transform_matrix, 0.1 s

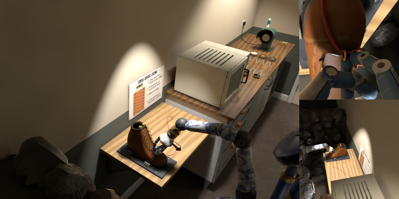R 607 58 909, 47 27 -84, 28 86 43, 13, tips 0 28 102, 7 6 148, -5 -2 147. Base. Camera 121 1125 2038, 38 -75 -54, -87 -48 5
matrix: -0.839 0.280 0.467 0.607 0.436 0.859 0.268 0.058 -0.326 0.428 -0.843 0.909; gripper: 0.013; thumb: 0.000 0.028 0.102; index: 0.007 0.006 0.148; middle: -0.005 -0.002 0.147
base: 0.000 0.000 0.000

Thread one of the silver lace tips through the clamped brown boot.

matrix: -0.840 0.284 0.463 0.608 0.437 0.859 0.266 0.057 -0.322 0.426 -0.846 0.905; gripper: 0.016; thumb: 0.000 0.028 0.100; index: 0.005 0.009 0.147; middle: -0.010 0.000 0.146
